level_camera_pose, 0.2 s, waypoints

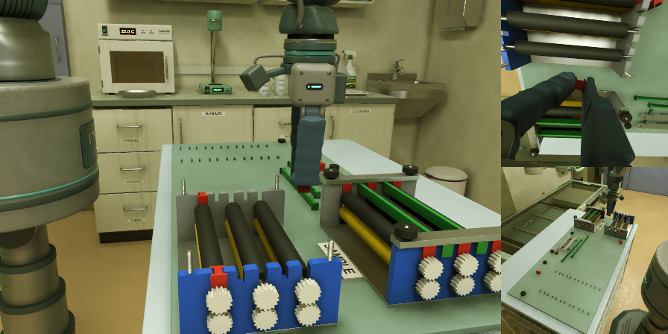R 73 158 503, 0 100 3, 2 -3 100, 16. Base. Camera 296, 0 28 96, 100 -1 0
R518540376500600503502497600016 B500500500

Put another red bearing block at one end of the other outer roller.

R515539348501600503492497600010 B501499500
